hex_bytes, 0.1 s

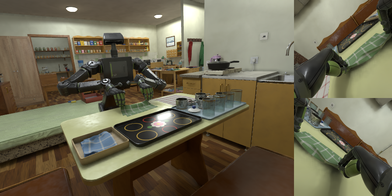R -183 279 1014, 28 91 -32, 61 -42 -67, 0, tips 16 34 123, 22 47 125, 5 45 124, -13 47 122, -28 49 110. L -19 279 1130, 18 91 -37, -40 41 82, 0, tips 16 -37 126, 23 -49 125, 4 -47 126, -12 -47 121, -28 -49 109. Base. Camera 328, -2 23 97, 100 7 0

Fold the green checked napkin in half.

81579E8187F3803802FFF80080080080080080080080080080080080080080080080686B816800800800FFF800800800800800800800800800800800800800800800800800800
